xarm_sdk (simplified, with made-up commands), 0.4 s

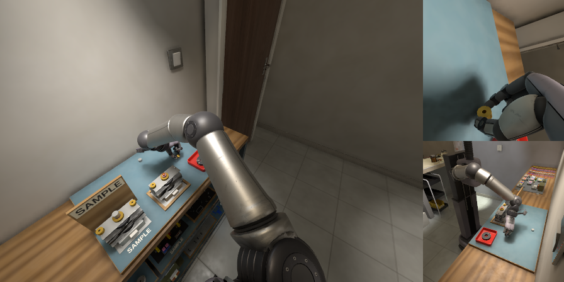R 585 -281 45, -26 -16 -95, 50 -87 1, 7, tips 13 25 104, 14 51 105, 6 37 55, -8 34 50. Base. Camera 112 -59 584, 54 -51 -67, -69 -73 0
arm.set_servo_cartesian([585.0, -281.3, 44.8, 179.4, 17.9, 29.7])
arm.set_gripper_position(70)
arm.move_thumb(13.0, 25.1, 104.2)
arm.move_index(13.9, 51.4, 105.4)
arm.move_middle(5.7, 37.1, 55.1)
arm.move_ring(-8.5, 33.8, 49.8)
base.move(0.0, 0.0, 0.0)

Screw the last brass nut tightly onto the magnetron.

arm.set_servo_cartesian([584.9, -280.6, 45.4, 179.9, -8.6, 29.8])
arm.set_gripper_position(0)
arm.move_thumb(13.8, 33.8, 101.7)
arm.move_index(14.9, 42.9, 102.7)
arm.move_middle(5.6, 37.2, 53.5)
arm.move_ring(-8.5, 34.8, 48.0)
base.move(-0.2, 0.1, 0.0)
